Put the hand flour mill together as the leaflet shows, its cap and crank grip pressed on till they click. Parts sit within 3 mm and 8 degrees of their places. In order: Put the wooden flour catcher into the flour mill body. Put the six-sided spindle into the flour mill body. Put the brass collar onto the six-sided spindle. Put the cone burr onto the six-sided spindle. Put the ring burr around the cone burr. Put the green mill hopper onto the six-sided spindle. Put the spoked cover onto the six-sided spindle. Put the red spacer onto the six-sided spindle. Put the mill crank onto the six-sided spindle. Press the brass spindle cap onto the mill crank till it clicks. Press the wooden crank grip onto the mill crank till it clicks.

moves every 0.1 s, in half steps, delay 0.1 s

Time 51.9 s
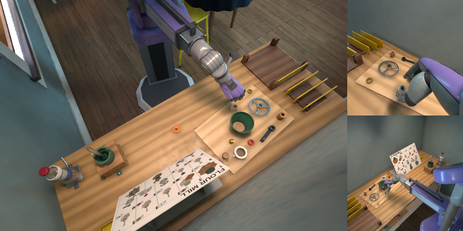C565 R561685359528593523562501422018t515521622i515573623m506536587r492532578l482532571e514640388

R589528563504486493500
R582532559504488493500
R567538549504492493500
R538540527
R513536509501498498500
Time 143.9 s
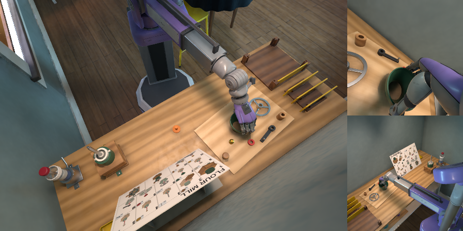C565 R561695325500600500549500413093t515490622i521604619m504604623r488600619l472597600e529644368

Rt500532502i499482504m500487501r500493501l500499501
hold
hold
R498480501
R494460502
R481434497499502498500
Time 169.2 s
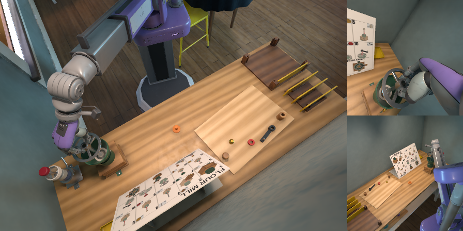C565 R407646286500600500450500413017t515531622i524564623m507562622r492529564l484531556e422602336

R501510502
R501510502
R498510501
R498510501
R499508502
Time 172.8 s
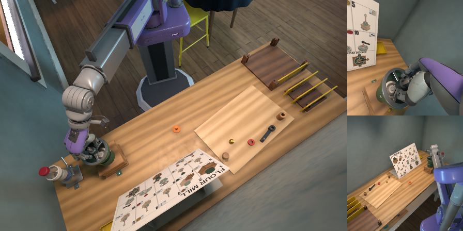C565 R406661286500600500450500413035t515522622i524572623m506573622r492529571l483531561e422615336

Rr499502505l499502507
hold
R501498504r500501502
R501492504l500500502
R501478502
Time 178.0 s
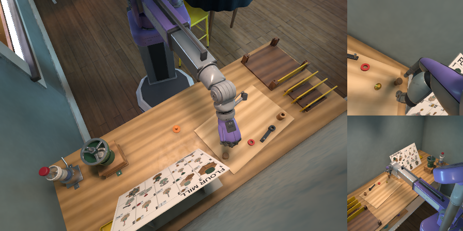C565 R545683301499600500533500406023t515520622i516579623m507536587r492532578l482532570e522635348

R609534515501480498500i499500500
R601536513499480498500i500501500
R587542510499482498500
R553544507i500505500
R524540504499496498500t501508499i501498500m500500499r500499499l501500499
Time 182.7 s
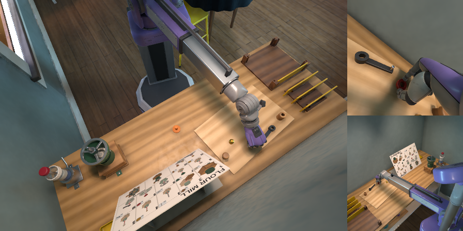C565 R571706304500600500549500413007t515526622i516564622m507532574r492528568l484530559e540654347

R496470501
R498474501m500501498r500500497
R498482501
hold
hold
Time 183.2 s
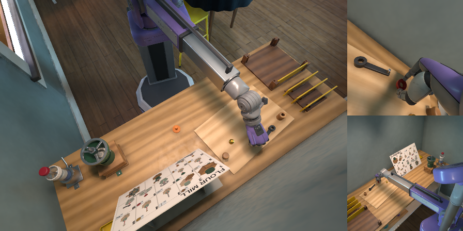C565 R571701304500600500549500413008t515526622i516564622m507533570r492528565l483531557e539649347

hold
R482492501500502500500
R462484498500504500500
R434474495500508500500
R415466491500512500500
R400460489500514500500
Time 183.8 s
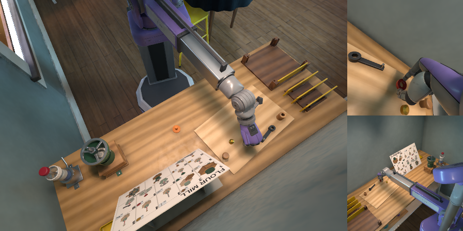C565 R562697303500600500546500411008t515526622i516564622m507533570r492528564l483531557e534647347

R392456489500514500500
R390458490500514500500
R389458488500516500500
R391458487500516500500
R391458487501514502500
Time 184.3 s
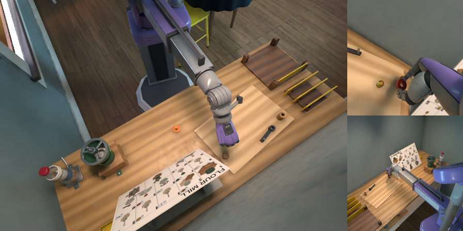C565 R533687299501600500532500405008t515526622i516564622m507533570r492528564l483531557e509637348

R390456490501514502500
R389456488500516500500
R389458488500516500500
R391458487500514500500
R390458490501514502500
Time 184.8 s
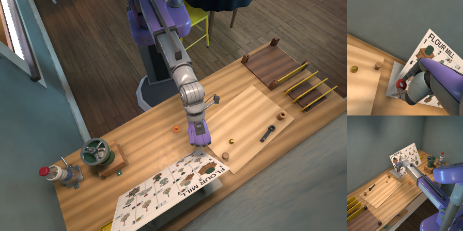C565 R509677297501600500521500402008t515526622i516564622m507533570r492528564l483531557e493630347

R392456489501514502500
R392458489501516502500
R391458487500516500500
R389458488498516501500
R392458489499514502500
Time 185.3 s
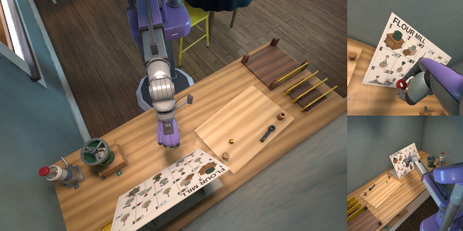C565 R482667294501600500509500400008t515526622i516564622m507533570r492528564l483531557e473621346

R392458489501514502500
R392458489501514502500
R392458489500516500500t502513496r499501498
R392458489500516500500
R391458487500514500500
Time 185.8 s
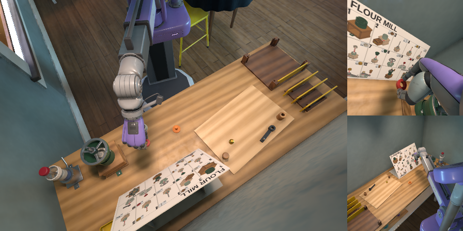C565 R452656290501600500495500400008t515526622i516564622m507533570r492529564l483531557e450611343

R391458487501514502500
R390458490501516502500
R392458489501516502500
R392456489498514501500
R392460489498514501500
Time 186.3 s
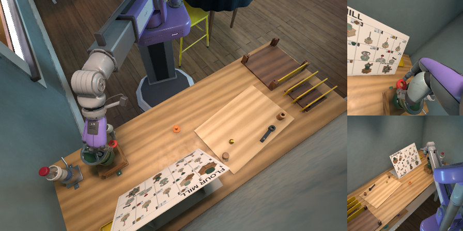C565 R428647287500600500483500401008t515526622i516564622m507533570r492529564l483531557e434604340

R396460490501514502500
R407466492501514502500
R438488494
R467512498498506501500
R490516501
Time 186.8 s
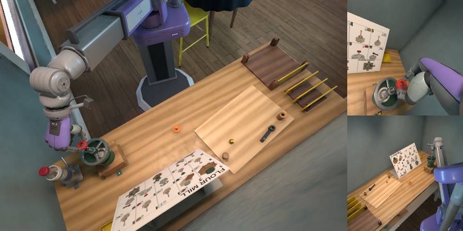C565 R406641285500600500474500403008t515526622i516564622m507533570r492529564l483531557e416597336

hold
hold
R501498502
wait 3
R501500502
hold
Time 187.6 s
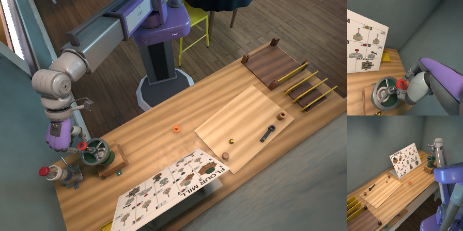C565 R406643285500600500473500404008t515526622i516564622m507533570r492529564l483531557e416599337

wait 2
R501500502
R501504502
R501508504
R501510504
R501510504
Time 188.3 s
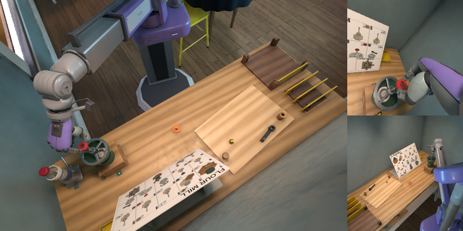C565 R406644285500600500473500404008t515526622i515564622m507533570r492529564l483531557e416600337

R501512502
R501512502
R499510502
R499510502
R499510502
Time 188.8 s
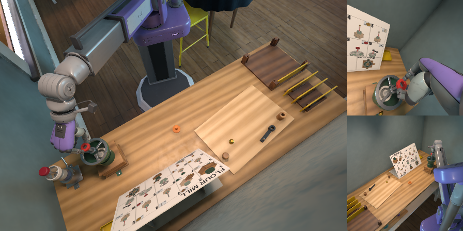C565 R406647285500600500473500404008t515526622i515564622m507533570r492529564l483531557e416603337

R501512502
R501510502
R501510502
R500510500
R500510500
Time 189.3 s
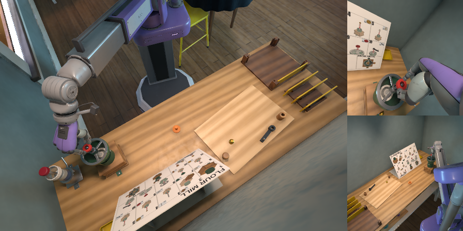C565 R406650285500600500473500404007t515526622i515564622m507533570r492529564l483531557e416606337

R499510502
R499510502
R499512502
R501512502
R501510502
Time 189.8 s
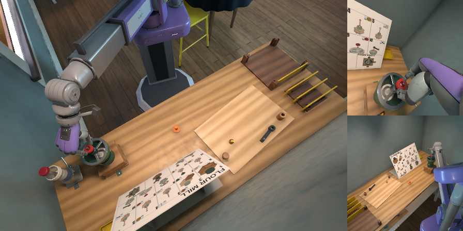C565 R406654285500600500473500404007t515526622i515564622m507533570r492529564l483531557e416609337

R501510502
R499510502
R499510502
R498510501
R500506500
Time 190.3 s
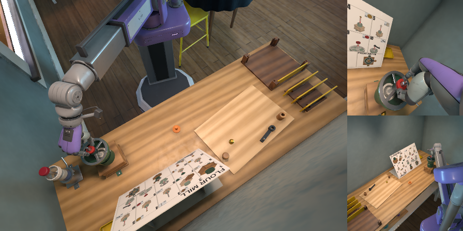C565 R406656285500600500473500404007t515526622i515564622m507533570r492529564l483531557e416611337

hold
hold
R501500504t501507498i501494499r500500499
Rt500501500i500499500r500500499l501500500
Rt500499500i500501500r499500500l499500500
R501500504t500499500r499500500l499500500
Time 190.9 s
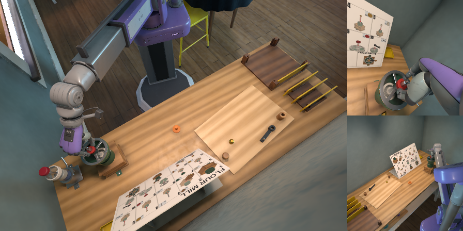C565 R406657285500600500473500404008t515526622i515565623m507533570r492529564l483531557e416612337

Rt500499500i500501500r500500499l500500501
R499496504t500499500i500501500r501500500l501500500
R499480504t500495500i499505500
R501460504t500493500i500511500m500500506r500500503l501500505
R509438504500498500500i500509500m500501506r499501509l501499507
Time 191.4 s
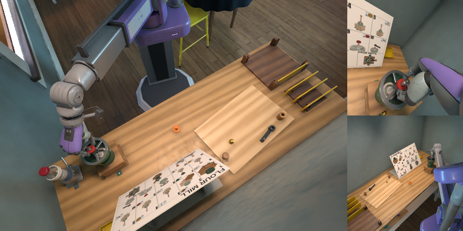C565 R406656286500600500473500404012t515523622i515567623m507533570r492529564l482531556e416611338

R524428506t500497500m500502511r499501509l500500507
R557460512500494500500t500501500m500501505l499501509
R589498518500492500500m500500507r500501503
R611524522500490500500m499501505r500501503l500501505
R614526524500492500500r500501503
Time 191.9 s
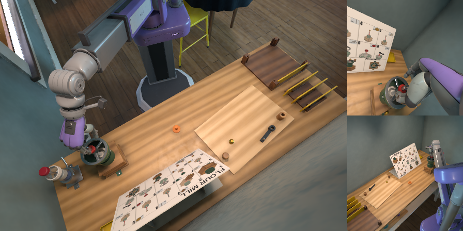C565 R417646288500600500476500403021t515519622i515576623m507534581r492530575l482531567e424602340

R611526522502490499500m500501503l500501502
R611526522501490498500m500501502l500501502
R613528522499490498500m500501502
R611526522500492500500
R613526522500490500500
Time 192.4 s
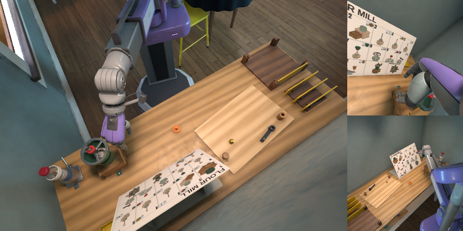C565 R445653293500600500484500401022t515519622i515576623m506535586r492531578l482532570e446609346

R611526522499490498500
R611526522499490498500
R611526522501490498500
R611526522502490499500
R609526523500490500500
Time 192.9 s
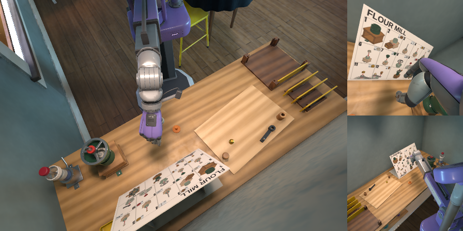C565 R476661299500600500493500400022t515519622i515576623m506536587r492531578l482532570e473616351

R609526523499490498500
R609526523499490498500
R611526522499490498500
R611526522499490498500
R611526522499492498500
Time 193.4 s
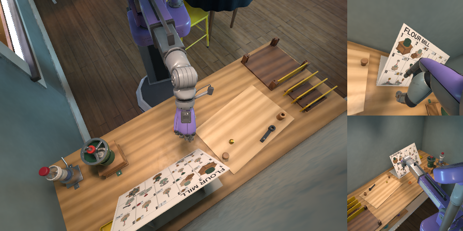C565 R501667303499600500500500400022t515519622i515576623m506536587r492531578l482532570e490621355

R611526522502492499500
R609526521502490499500
R611526522499490498500
R609526523499490498500
R609526523499490498500
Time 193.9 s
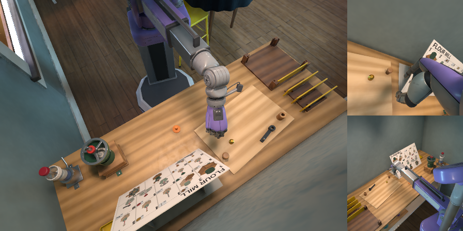C565 R533675309499600500509500400022t515519622i515576623m506536587r492531578l482532570e517628359

R609524521499490498500
R609524521499490498500
R609526523499490498500
R609526523499490498500
R609524521500490500500
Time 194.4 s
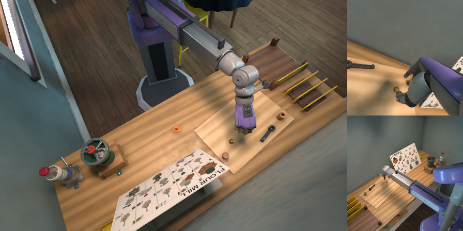C565 R558682313500600500516500401022t515519622i515576623m506536587r492531578l482532570e535632361

R609526521502490499500
R609526523501490498500
R608526523499492498500
R598530520499492498500
R585536517499492498500
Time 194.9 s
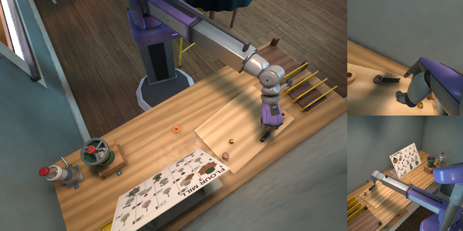C565 R589690319499600500525500403022t515519622i515576623m506536587r492531578l482532570e563640363

R553538511
R520536505
R501524504
hold
hold
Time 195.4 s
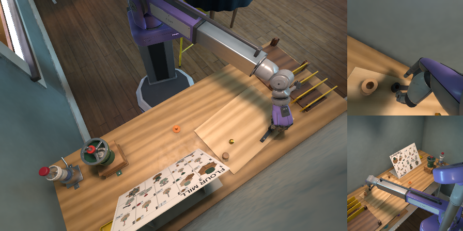C565 R598698321500600500528500404022t515519622i515576623m506536587r492531578l482532570e568646364

hold
hold
hold
R496494499
hold
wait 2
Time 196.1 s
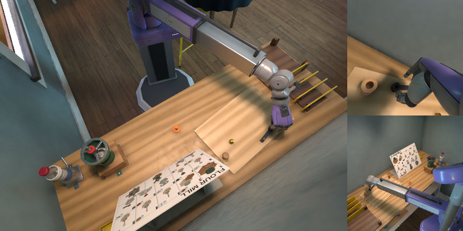C565 R598698320500600500528500404022t515519622i515576623m506536587r492531578l482532570e568646363

R496510501
R498524501
R498532501
R499534502
R497532503
R499528502
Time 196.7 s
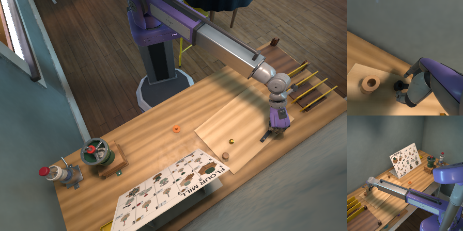C565 R598704320500600500528500404022t515519622i515576623m506536587r492531578l482532570e568651363

R498516501
hold
hold
hold
Rt500503500i500497500
Rt500505500i500496500
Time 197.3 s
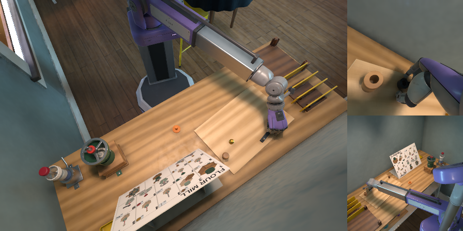C565 R598708320500600500528500404022t515519622i515576623m506536587r492531578l482532570e568655363

hold
Rt500504500i500496500
Rt500504500
Rt500504500i500497500
Rt500504500i500497500
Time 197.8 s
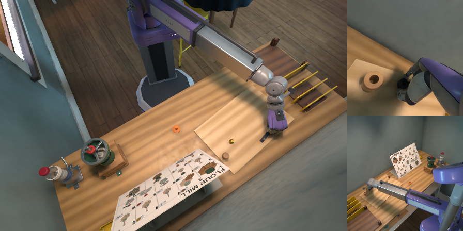C565 R598708320500600500528500404013t515526622i516570623m506536587r492531578l482532570e568655363

Rt500504500i500496500
Rt500504500i500496500
Rt500504500i500496500
Rt500507498i500493499
Rt502522491i503477494m500499497r500499497l501500498
Rt505536481i507463485m500498496r500499496l502499496
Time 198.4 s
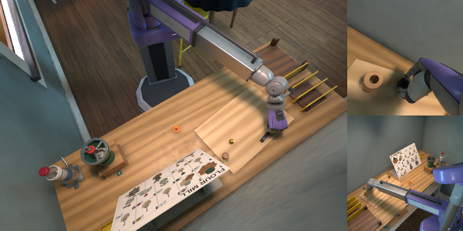C565 R598708320500600500528500404007t515529622i515566623m506536587r492531578l482532570e568655363

Rt505539478i508459481m500498496r500499496
Rt505539478i508457480m500498496r500499496l502499496
Rm500498496r500499496l501499496
Ri508458480m500499496r500499496
Rm501499496r500499496l501500496
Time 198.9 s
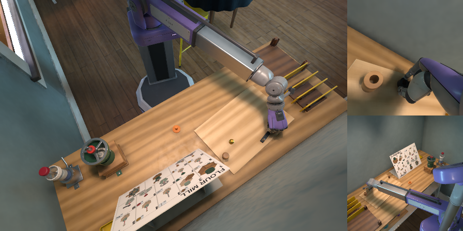C565 R598708320500600500528500404002t515532622i516566623m506533580r492529572l483531564e568655363

Rm501499496r500499496l501500496
R499494502m500499496r500499496
R498480501m500499496r500499496l500500497
R494460502
R479436499500502500500m500500497r500500497
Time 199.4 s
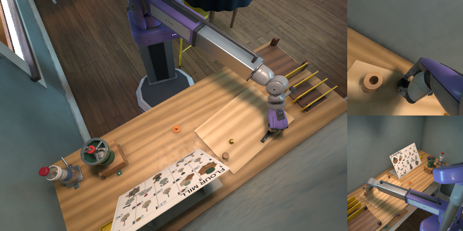C565 R598705320500600500528500404002t515532622i516565623m507532574r492528567l483530558e568652363

R461420494
R430428487500502500500
R405446484500504500500t506538478m500500497r500501498l501501499
R390462482
R387464480500504500500
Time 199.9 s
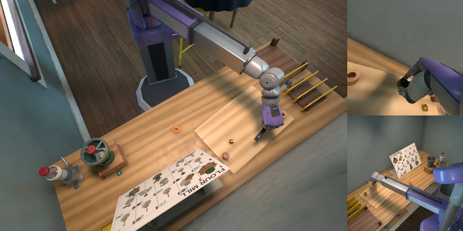C565 R583691318500600500525500403002t515532622i516565623m507532571r492528565l483531557e557641363

R387466480500504500500m500501499r499500498
R390466482501504502500
R387464480501504502500
R387464480500504500500
R387466480500506500500
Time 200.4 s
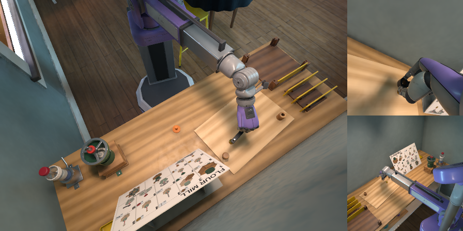C565 R552682312500600500522500402002t515532622i516565623m507533570r492528564l483531556e528633359

R390466482
R387464480499504502500
R388464482499504502500
R388464482500504500500
R387466480500504500500
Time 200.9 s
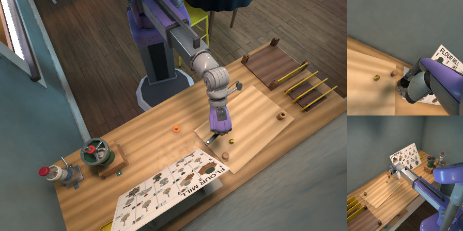C565 R525674308500600500519500402002t515532622i516565623m507533570r492528564l483531556e505626357

R387466480500506500500
R387464480
R387464480501504502500
R390466482501504502500
R390466482
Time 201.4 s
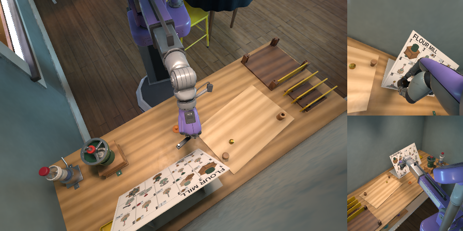C565 R498666302500600500515500401002t515532622i516565623m507533570r492528564l483531556e483619353

R388466482498504501500
R387466480498506501500
R390466482501506502500
R387466480501504502500
R390466482500504500500
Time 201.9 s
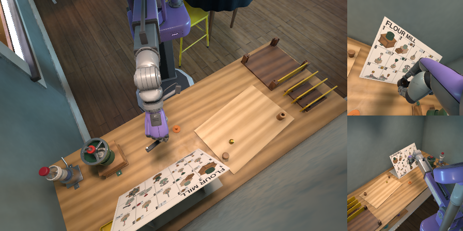C565 R470658297500600500511500401002t515532622i516565623m507533570r492528564l483531556e461612349

R388464482500504500500
R390466482501504502500
R389466480501504502500
R392466481498506501500
R390466482498506501500
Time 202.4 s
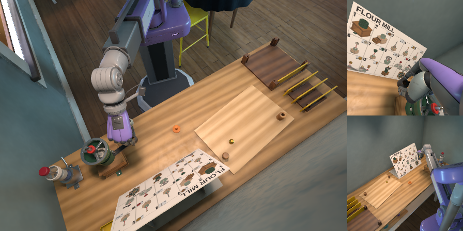C565 R442649292501600500508500400002t515532622i516565623m507533570r492528564l483531556e438605344

R388466482
R390466482501504502500
R390466482501504502500
R396468482500504500500
R405472484498504501500t507538478i508457480l500500501
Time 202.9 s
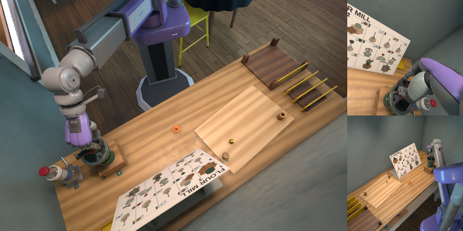C565 R418642288500600500505500400002t515532622i516565623m507533570r492528564l483531556e420599339

R435494490
R466514497
R490516501501502502500
hold
R501498502
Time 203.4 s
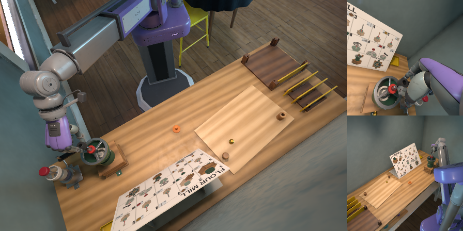C565 R406643286500600500503500400002t516532621i515566623m507533570r492528564l483531556e408599337

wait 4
R502498501
hold
hold
hold
R501500504
R501506504498502501500
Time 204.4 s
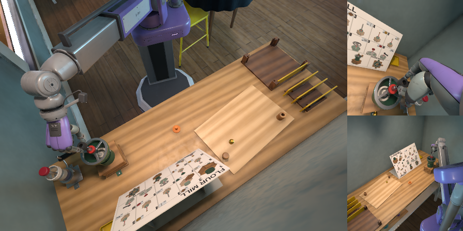C565 R406643286500600500503500400002t517532621i515566623m507533570r492528564l483531556e409599337

R499510504497504503500
R499510504497506503500
R501510504497506503500
R501510504497504503500t505537479i509456479
R501510504499504502500
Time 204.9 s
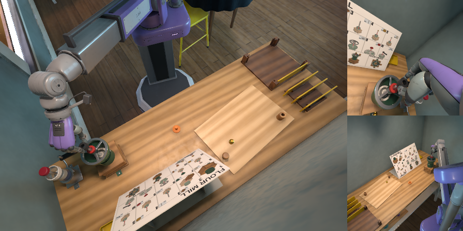C565 R406645286498600498499498400002t517532621i515566623m507533570r492528564l483531556e411602338

R499510502
R499510502
R499512502
R501510502498500501500
R501510502
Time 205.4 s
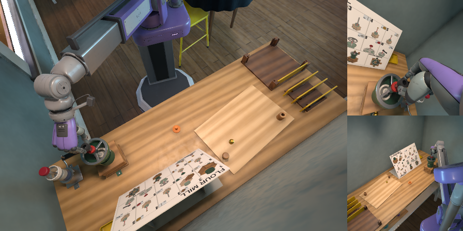C565 R406649286497600497497497400002t517532621i515566623m507533570r492528564l483531556e411605339

R501510502
R501510502
R500510500
R498510501500496500500t504537479
R499510502500492500500
